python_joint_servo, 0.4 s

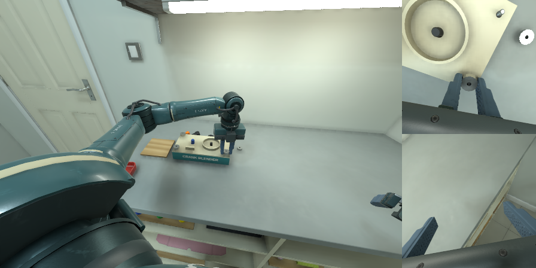R joints 92 52 -84 136 -130 99 -86, 451 -203 153, 69 -18 -70, -26 -96 -1, 110. L joints 83 46 -79 92 -94 96 -96, 500 240 69, 0 -1 -100, 63 -78 0, 24. Torso joints 333. Base. Head 39 34. Camera 99 55 440, 65 52 -56, 62 -78 0
right.servo_j([1.601, 0.909, -1.473, 2.369, -2.262, 1.725, -1.500])
right.gripper.move(0.110)
left.servo_j([1.451, 0.809, -1.375, 1.614, -1.644, 1.681, -1.670])
left.gripper.move(0.024)
torso.move(0.333)
base.move(0.000, 0.000, 0.000)
head.move(0.673, 0.589)

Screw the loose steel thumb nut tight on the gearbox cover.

left.servo_j([1.453, 0.812, -1.379, 1.617, -1.644, 1.677, -2.223])
left.gripper.move(0.000)
head.move(0.671, 0.588)
